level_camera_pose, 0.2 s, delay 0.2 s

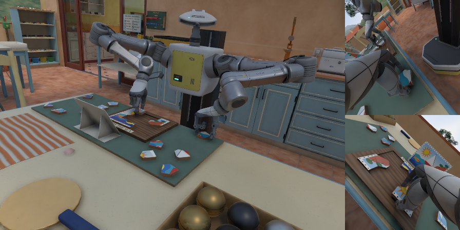R -130 398 1019, 2 100 1, -31 2 -95, 29, tips 13 18 134, 17 79 136, 7 48 74, -11 45 65. L 172 415 849, -1 100 2, 74 2 -67, 38, tips 12 -13 134, 17 -88 135, 6 -47 80, -11 -43 71. Base. Camera 444, 3 37 93, 100 -8 0
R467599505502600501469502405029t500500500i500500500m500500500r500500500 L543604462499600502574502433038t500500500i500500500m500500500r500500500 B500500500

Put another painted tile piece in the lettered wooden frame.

R467601506502600501469502405014t500505500i500495499r500500501 L543604462499600501574502433038r500500499
